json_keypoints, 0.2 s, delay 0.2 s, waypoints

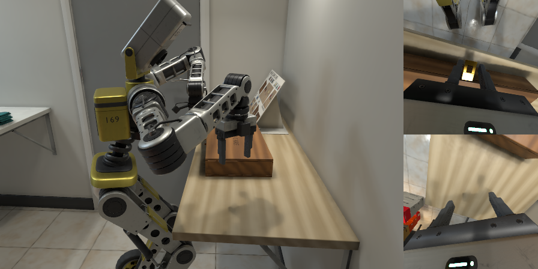R 271 -377 963, 0 0 -100, 97 24 0, 80. L 260 -8 887, 4 -1 -100, 32 95 0, 36. Base. Camera -33 -1083 1311, 26 90 -34, 96 -28 -1
{"right": {"points": [271.0, -376.7, 1083.3, 222.7, -388.8, 963.2, 319.7, -364.4, 963.4]}, "left": {"points": [256.2, -6.1, 1006.8, 269.3, 18.8, 886.9, 251.6, -34.3, 887.0]}, "base": [0.0, 0.0, 0.000]}

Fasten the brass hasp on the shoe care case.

{"right": {"points": [270.5, -376.8, 1083.8, 222.3, -389.0, 963.6, 319.4, -364.5, 963.9]}, "left": {"points": [246.2, -3.8, 1026.9, 262.2, 8.1, 907.5, 252.1, -22.3, 907.4]}, "base": [-0.1, -0.1, 0.000]}
